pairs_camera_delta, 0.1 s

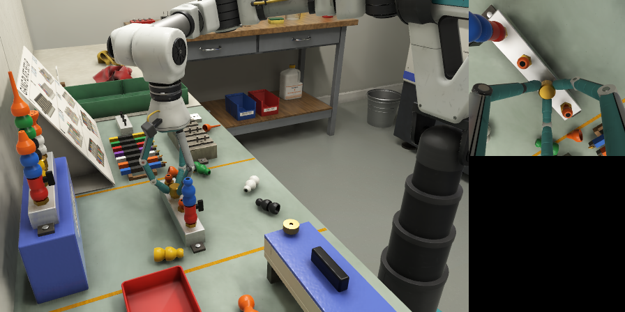R -126 67 849, 1 88 47, -70 -33 64, 19, tips 0 -16 198, 14 8 198, -14 8 199. Base. Camera 510, -1 -88 -47

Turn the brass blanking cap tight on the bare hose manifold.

position x=+0 y=-1 z=+0 rotation rx=+0.5 ry=+37.0 rz=+19.8 grip=-15 thumb thumb_x=+0 thumb_y=+17 thumb_z=-6 index index_x=-23 index_y=-12 index_z=-9 middle middle_x=+22 middle_y=-14 middle_z=-10 | base forward=+0 left=+0 turn_left=+0.0
